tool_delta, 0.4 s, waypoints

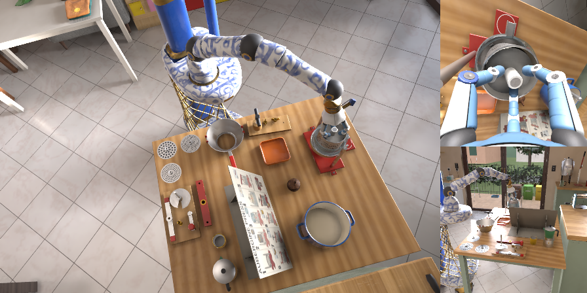R 378 1062 550, 25 95 -16, -5 -15 -99, 36, tips 0 -26 146, 22 13 146, -23 13 146. Base. Camera 1264, -10 90 42, 99 11 0

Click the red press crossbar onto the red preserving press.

R505503482500500500507t500496501i504503501m496501501 B500500500
